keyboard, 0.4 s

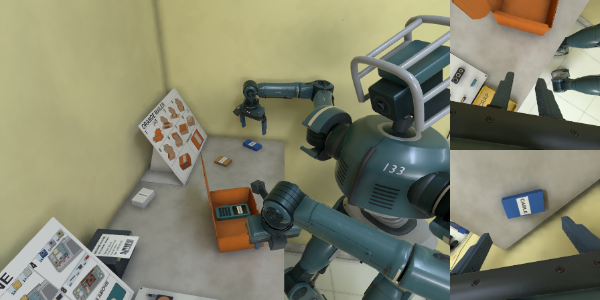R 124 637 1205, 12 98 14, -75 0 66, 109. L 89 561 468, -6 94 34, 98 0 18, 35. Base. Camera 742, -1 53 85, 100 2 0

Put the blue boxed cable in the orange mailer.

R> a1 f14
